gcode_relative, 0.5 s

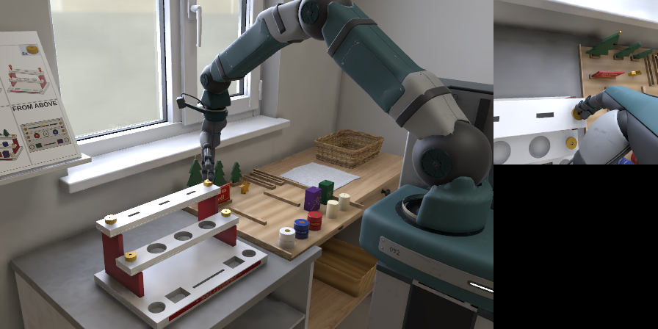R 53 -577 1029, 41 42 -81, -55 -60 -59, 96, tips 15 -12 123, 24 108 124, 7 104 125. Base. Camera 763 198 1439, -70 -63 -35, -68 73 3

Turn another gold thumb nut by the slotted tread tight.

G91 G1 X9.2 Y-41.9 Z0.3 A0.0 B-0.3 C-60.4 S96.0
M100 (index) 0.2 -1.6 0.4
M100 (middle) -0.9 2.5 -0.4
